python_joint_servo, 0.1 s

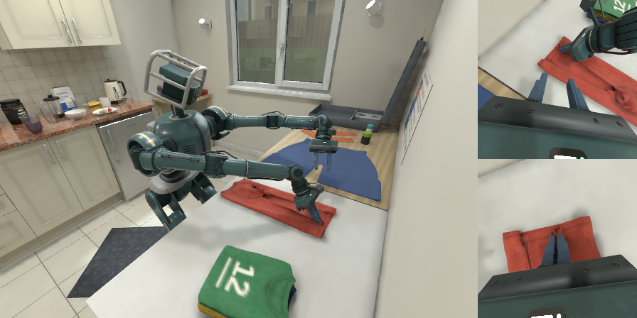R joints 93 -15 -120 35 -95 55 63, 681 57 828, 57 -3 -82, -6 -100 0, 4. L joints 85 43 -70 62 -67 74 -52, 630 228 962, 27 -64 -72, -92 -38 0, 39. Torso joints 289. Base. Camera 797 -615 1460, -51 70 -49, 82 57 -3
right.servo_j([1.615, -0.259, -2.091, 0.615, -1.656, 0.961, 1.104])
right.gripper.move(0.004)
left.servo_j([1.477, 0.758, -1.218, 1.088, -1.175, 1.293, -0.899])
left.gripper.move(0.039)
torso.move(0.289)
base.move(0.000, 0.000, 0.000)

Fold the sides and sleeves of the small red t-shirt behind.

right.servo_j([1.615, -0.246, -2.095, 0.631, -1.662, 0.954, 1.111])
right.gripper.move(0.006)
